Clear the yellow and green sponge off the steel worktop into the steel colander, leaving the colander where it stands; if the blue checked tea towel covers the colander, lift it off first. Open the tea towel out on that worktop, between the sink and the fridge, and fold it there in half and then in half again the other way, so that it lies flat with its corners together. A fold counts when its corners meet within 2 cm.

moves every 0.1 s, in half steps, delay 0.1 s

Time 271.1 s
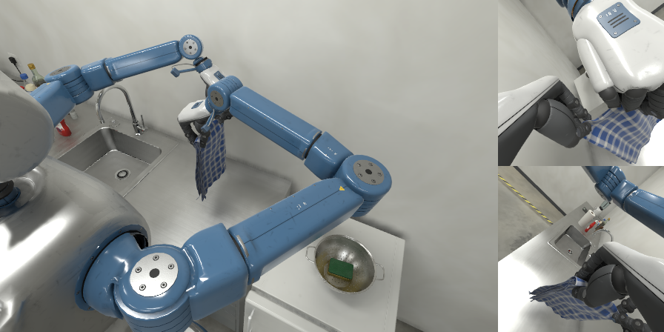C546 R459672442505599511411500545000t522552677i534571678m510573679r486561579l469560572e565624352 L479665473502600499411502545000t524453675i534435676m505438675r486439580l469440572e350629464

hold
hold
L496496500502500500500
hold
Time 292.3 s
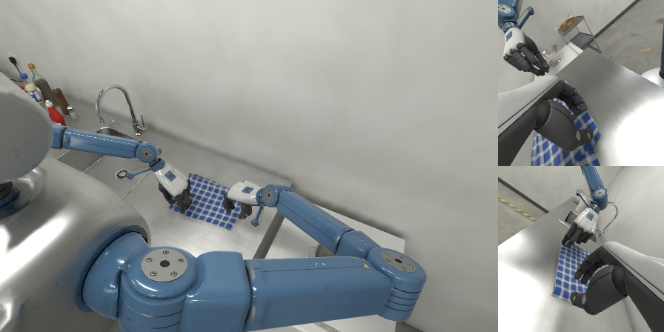C546 R493746417486598510421483559030t521541676i533592678m509592678r486557594l470556584e577649307 L425761440501600500415501553044t522466676i534401678m508401678r486443594l470444584e300663441

L500524496
L500524496
L498522498
L500518498
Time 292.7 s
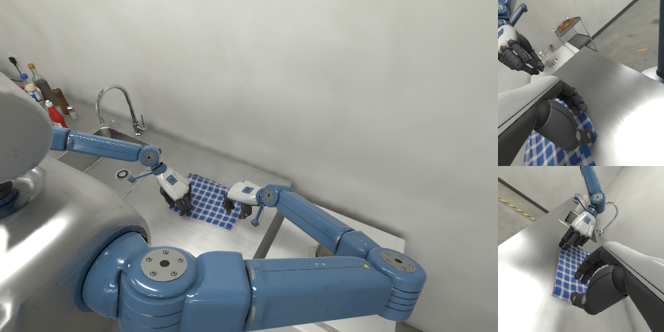C546 R493746417486598510421483559030t521541676i533592678m509592678r486557594l470556584e577649307 L426767439501600500416501555044t522466676i534401678m508401678r486443594l470444584e303665442

L500510498
hold
Lt499497500i500504500m500502501
L498510498498500500500t499496500i500505500m500504501
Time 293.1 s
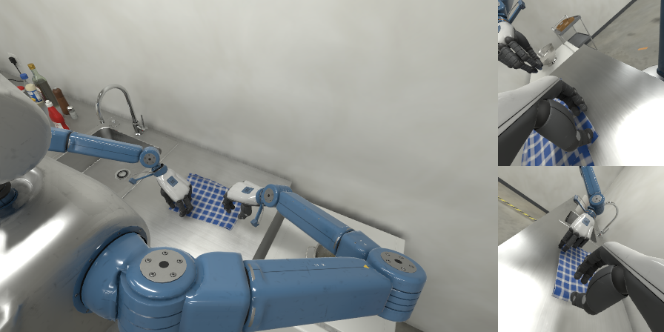C546 R493746416486598510421483559030t521541676i533592678m509592678r486557594l470556584e577649308 L426768439501600500416500555044t522466676i534401678m508402677r486443594l470444584e303666442

Li500505500
Lt500496500i500506500m500504500
Lt500496500i500505500m500504500
Lt500496500i500506500m500504500
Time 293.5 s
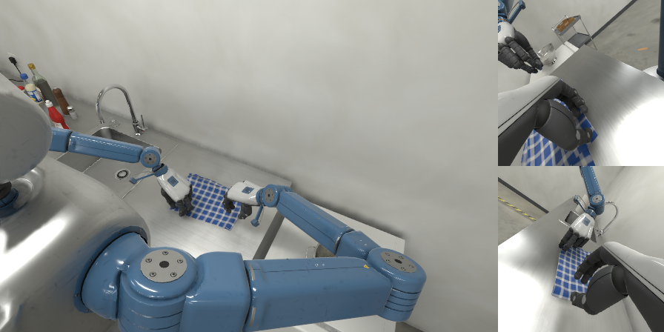C546 R493746417486598510421483559030t521541676i533592678m509592678r486557594l470556584e577649308 L426768439500600500416500555035t521464676i534408678m508406677r486443594l470444584e303666442

Lt500501500i500506500m500504501
L496510496t500501500i500506500m500504501
Li500506500m501504501
Li500506499m501504500
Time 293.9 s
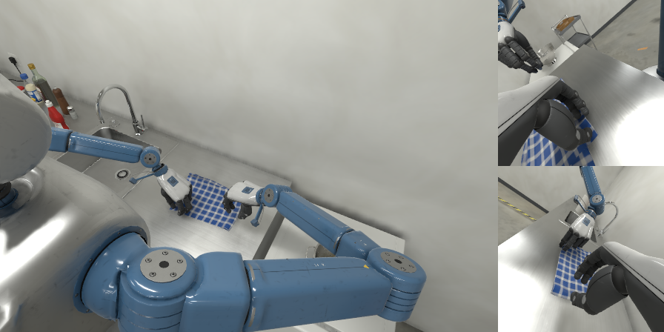C546 R493746417486598510421483559030t521541676i533592678m509592678r486557594l470556584e577649308 L426768439500600500416500555029t521464676i534416678m508412677r486443594l470444584e303666442

Li500506499m500504500
Li500505500m500504500
Li500504500m500504500
Li500504500m500504500
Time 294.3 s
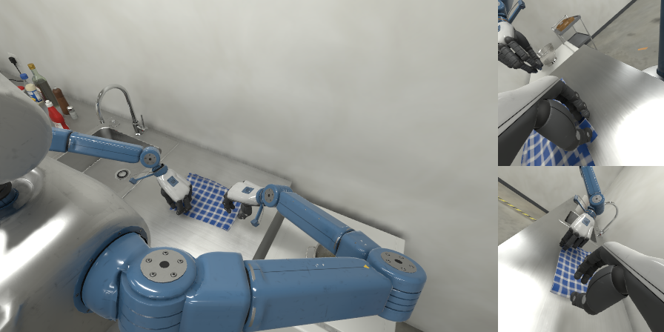C546 R493746416486598510421483559030t521541676i533592678m509592678r486557594l470556584e577649308 L426768439500600500416500555023t521464676i534422678m509417677r486443594l470444584e303666442

Li500505500m500504501
hold
Li499505500m500504501
Lm500504501
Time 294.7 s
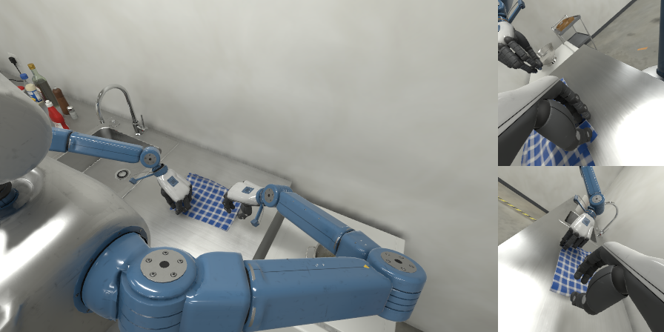C546 R493746417486598510421483559030t521541676i533592678m509592678r486557594l470556584e577649308 L426768439500600500416500555018t521464676i534427678m509422677r486443594l470444584e303666442

Lm500504500
Lm500504500
Li500501500m500504501
hold
